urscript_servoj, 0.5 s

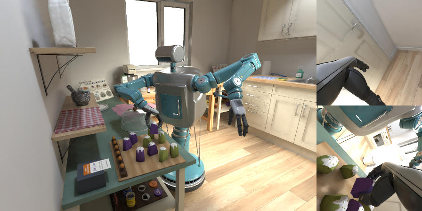R joints 96 13 -85 91 108 -58 -78, 463 99 137, 27 31 -91, -76 65 -1, 40, tips 15 19 124, 23 74 125, 6 73 125. L joints 58 131 -55 134 71 -50 72, 349 530 210, 0 0 -100, -73 -68 0, 96, tips 15 12 123, 21 -106 124, 4 -106 125. Torso joints 176. Base. Camera 1133 718 556, -72 -63 -30, -65 76 -2
servoj([1.6692, 0.2344, -1.4884, 1.5846, 1.8814, -1.0112, -1.3583]) # right
rq_move(148) # right
set_thumb([0.015, 0.019, 0.124]) # right
set_index([0.023, 0.074, 0.125]) # right
set_middle([0.006, 0.073, 0.125]) # right
servoj([1.0099, 2.2825, -0.9544, 2.3404, 1.2413, -0.8765, 1.2592]) # left
rq_move(0) # left
set_thumb([0.015, 0.012, 0.123]) # left
set_index([0.021, -0.106, 0.124]) # left
set_middle([0.004, -0.106, 0.125]) # left
set_torso([0.176])
set_base([0.000, 0.000, 0.0000])

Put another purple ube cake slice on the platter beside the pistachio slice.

servoj([1.6704, 0.7243, -1.5031, 1.9433, 1.7949, -0.8927, -1.1513]) # right
rq_move(188) # right
set_thumb([0.016, 0.027, 0.123]) # right
set_index([0.023, 0.069, 0.125]) # right
set_middle([0.006, 0.069, 0.124]) # right
servoj([1.0084, 2.2815, -0.9554, 2.3416, 1.2364, -0.8774, 1.2630]) # left
set_torso([0.177])
set_base([0.000, 0.000, 0.0001])
